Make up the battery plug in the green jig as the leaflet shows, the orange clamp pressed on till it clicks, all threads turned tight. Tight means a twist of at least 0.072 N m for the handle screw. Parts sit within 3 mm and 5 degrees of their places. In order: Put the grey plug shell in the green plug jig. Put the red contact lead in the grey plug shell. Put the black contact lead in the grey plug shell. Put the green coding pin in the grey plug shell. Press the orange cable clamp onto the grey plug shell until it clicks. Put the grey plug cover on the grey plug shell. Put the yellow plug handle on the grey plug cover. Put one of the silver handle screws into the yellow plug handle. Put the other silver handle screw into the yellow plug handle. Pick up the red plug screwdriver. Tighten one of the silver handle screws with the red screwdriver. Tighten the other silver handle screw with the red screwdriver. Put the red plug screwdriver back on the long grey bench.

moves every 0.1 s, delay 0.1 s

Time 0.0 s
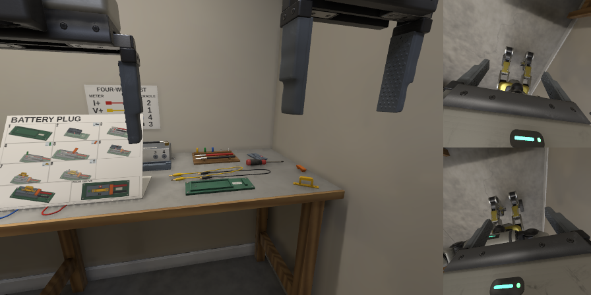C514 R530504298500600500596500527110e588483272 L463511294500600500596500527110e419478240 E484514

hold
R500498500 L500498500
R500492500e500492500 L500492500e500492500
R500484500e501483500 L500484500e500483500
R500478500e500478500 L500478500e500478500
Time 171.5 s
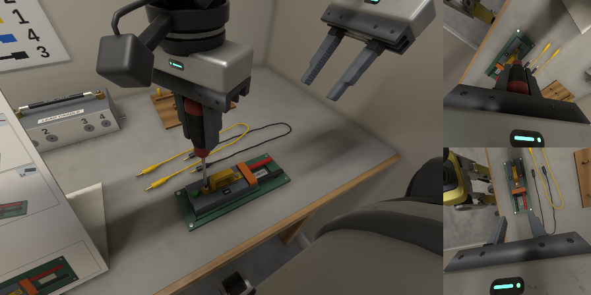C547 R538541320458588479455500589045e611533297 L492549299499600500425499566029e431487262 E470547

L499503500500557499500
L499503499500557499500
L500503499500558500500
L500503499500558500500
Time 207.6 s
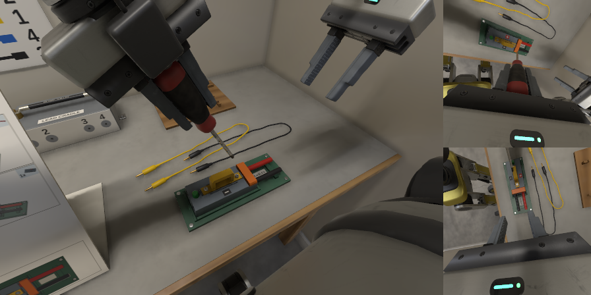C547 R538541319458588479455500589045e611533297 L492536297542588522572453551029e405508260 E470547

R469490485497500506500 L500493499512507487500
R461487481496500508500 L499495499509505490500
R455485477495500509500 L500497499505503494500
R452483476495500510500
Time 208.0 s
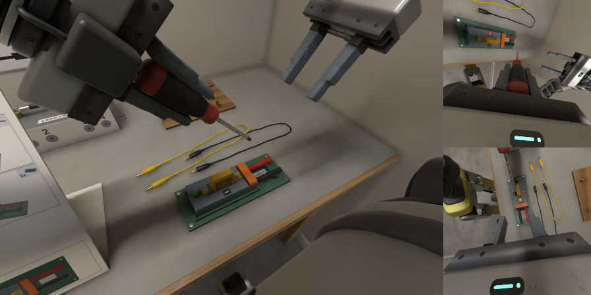C547 R526537313451584475455500589045e609528301 L492533297561573531564431534029e396518255 E470547

R452483476495500510500 L500500500500500499500
R455486477495500509500 L500500500
R462496481496500507500e488483511
R471507485497500505500e489488508
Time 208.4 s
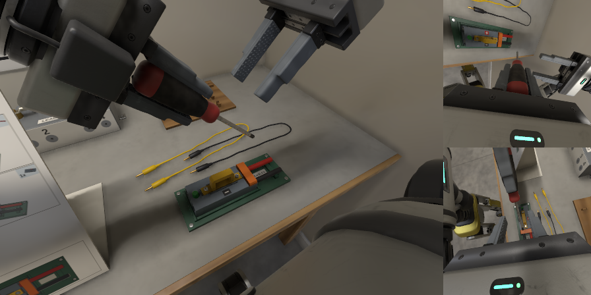C547 R505531303441574470455500589045e603520308 L492532297563571532563429532029e395519254 E470547

R479513489
R484515492
R490511495
R496506498500500500460
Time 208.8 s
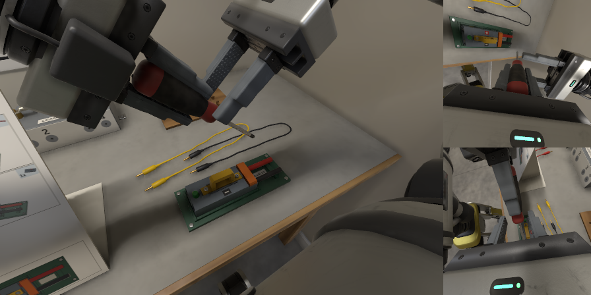C547 R495535298438571468455501589045e599516312 L492532296563571532563429532029e395519254 E470547

R499502500500500500460
R500500500500500500460
R500500500501500500490
R500500500501500500490
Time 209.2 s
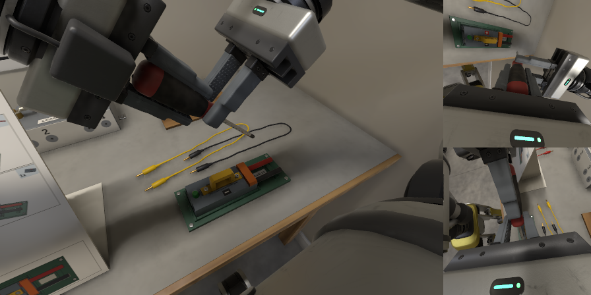C547 R494537297438571467455501589027e598516312 L493532296563571532563429532029e395519254 E470547

R500500500500500500490
hold
L500500500500500500500
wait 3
L500500500500500500521
hold
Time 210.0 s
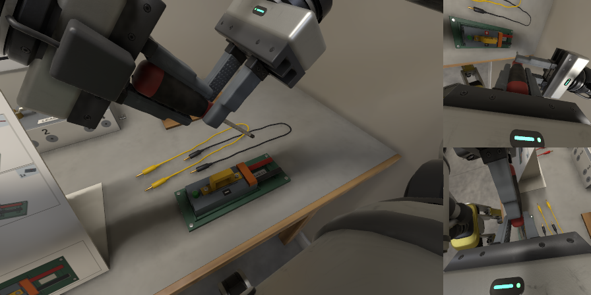C547 R494537297438571468455501589027e598516312 L493532296563571532563429532029e395519254 E470547

hold
hold
L496495498
L488487494
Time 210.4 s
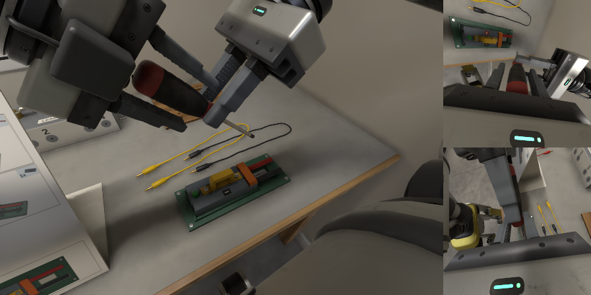C547 R494537297438571468455501589027e598516312 L492532296563571532563429532050e395519254 E470547

L480478490
L475472487e486491480
R503500506501500499500 L476473487e488489480
R509501516502500498500 L481478490
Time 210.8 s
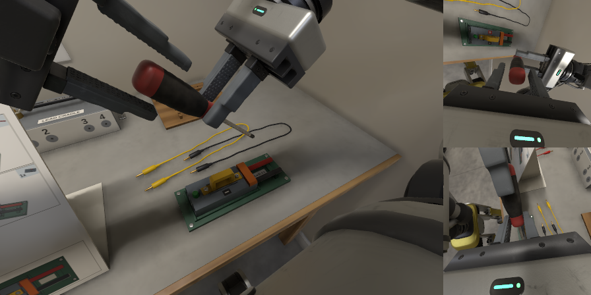C547 R494537297438571468455501589027e598516312 L485524293563571532563429532050e391516248 E470547

R516502529503499496500 L488487494
R522504540503499493500 L495495498
R526506548504500491500 L499499500
R529509553505500491500
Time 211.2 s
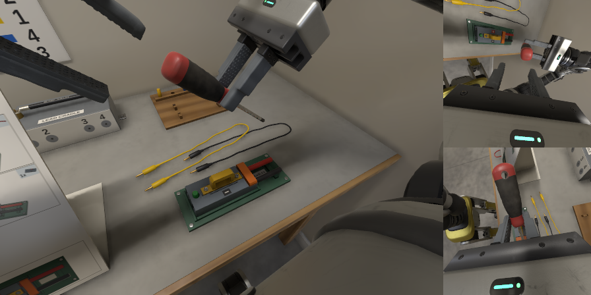C547 R500538309442576470454500589027e599518311 L479517290563571532563429532050e388514244 E470547

R530512554506499491500
R530514554506499490500
R530516554506500489500e494495505
R529519554507500489500
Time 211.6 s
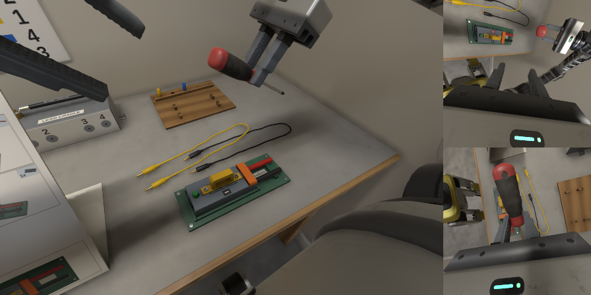C547 R513542332453585475453500588027e599519312 L479517290563571532563429532050e388514244 E470547

R529521553507499489500
R529525552506499489500
R528529550507499488500
R527533548508499488500
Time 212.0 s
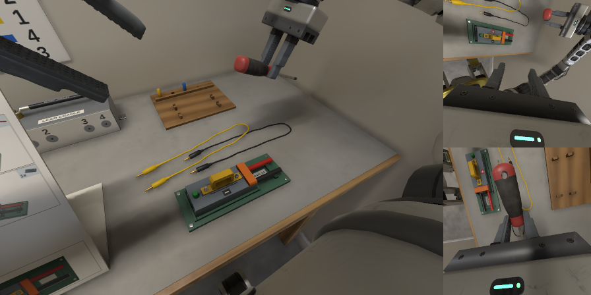C547 R526552355468593482452500588027e595518316 L479518290563571532563429532050e389514244 E470547

R525537545508499487500
R524543541508499486500e484500512
R519548534507499488500e486502510
R513551524505499492500
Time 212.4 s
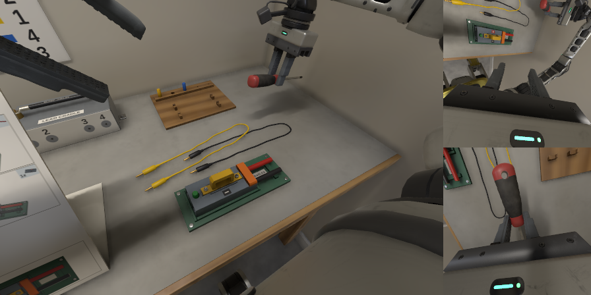C547 R537568374486599492451500587027e588518321 L479517290563571532563429532050e389514244 E470547

R507547514503500495500
R503538506502500498500
R500526502
R500514500
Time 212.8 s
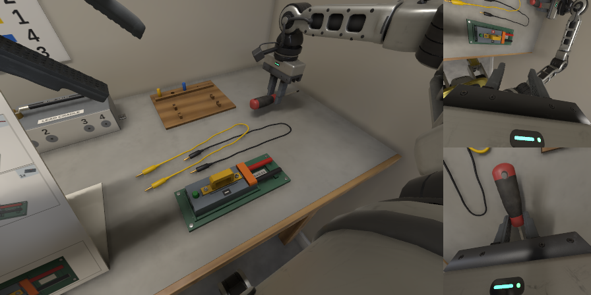C547 R541587381495600496450500587027e585522324 L479517290563571532563429532050e389514244 E470547

hold
R500500500
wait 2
R500501500
R500503500
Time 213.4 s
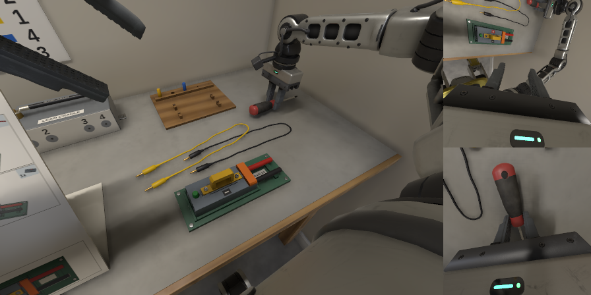C547 R541591381495600497450500587027e585523324 L479517290563571532563429532050e389514244 E470547

R500505500
R500506500
R500504500
hold
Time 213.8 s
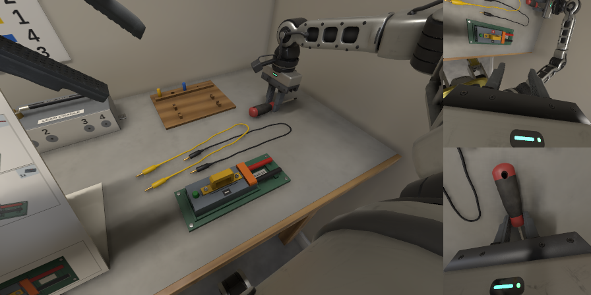C547 R541593381494600497450500587027e584524324 L479517290563571532563429532050e389514244 E470547

R500501500
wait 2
R500501500500500500514
R500498500
R500488500
R500476500
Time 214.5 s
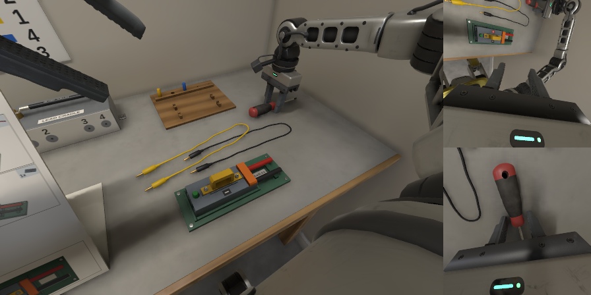C547 R541592381495600497450500587041e584524324 L479517290563571532563429532050e389514244 E470547

R500466500
R500461500
R500467500
R500476500
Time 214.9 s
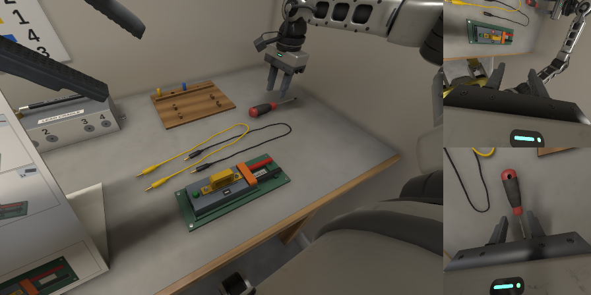C547 R541578381494600497450500587041e585520323 L479517290563571532563429532050e389514244 E470547

R499488500
hold
R500500500
hold
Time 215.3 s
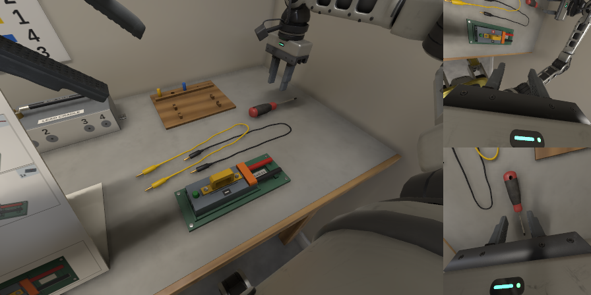C547 R541573381495600497450500587041e585519323 L479517290563571532563429532050e389514244 E470547

hold
hold
hold
hold
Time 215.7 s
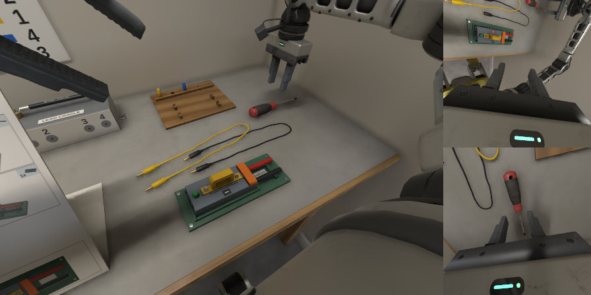C547 R541573381495600497450500587041e585519323 L479517290563571532563429532050e389514244 E470547

hold
hold
hold
hold
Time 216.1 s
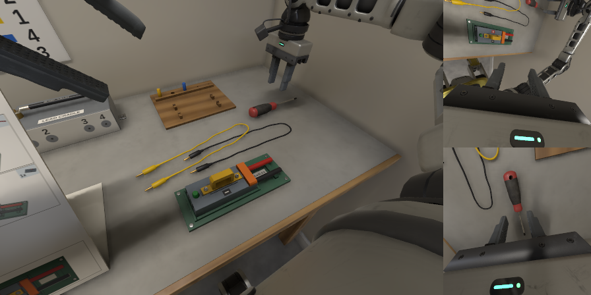C547 R541573381495600497450500587041e585519323 L479517290563571532563429532050e389514244 E470547

done
